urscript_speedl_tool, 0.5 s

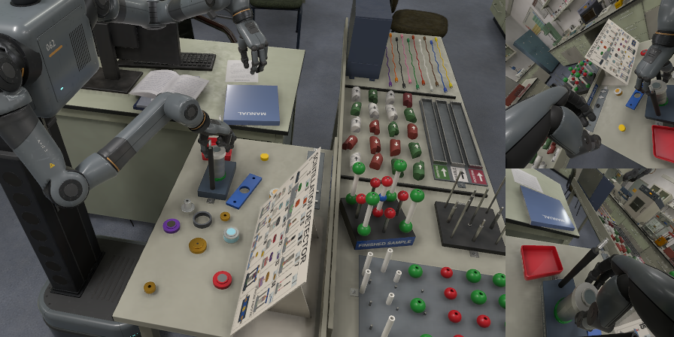R -98 824 1034, 1 100 -1, 82 0 58, 49, tips 16 12 123, 26 78 124, 6 78 124, -14 42 56. L 4 649 1236, 0 100 0, -63 0 77, 24, tips 17 -26 123, 25 -67 124, 6 -67 125, -13 -40 67. Base. Camera 958, 1 66 75, 100 -2 0

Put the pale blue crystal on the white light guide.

speedl(in_tool([0.000, 0.000, 0.000, 0.00, 0.00, 0.00]), a=5) # right
rq_move(84) # right
set_thumb([-0.004, -0.039, 0.002]) # right
set_index([0.004, 0.031, 0.002]) # right
set_middle([0.000, 0.028, 0.003]) # right
set_ring([0.000, -0.005, 0.015]) # right
speedl(in_tool([0.000, 0.000, 0.000, 0.00, 0.00, 0.00]), a=5) # left
rq_move(191) # left
set_thumb([0.000, 0.000, 0.000]) # left
set_index([0.000, 0.000, 0.000]) # left
set_middle([0.000, 0.000, 0.000]) # left
set_ring([0.000, 0.000, 0.000]) # left
set_base([0.000, 0.000, 0.000])
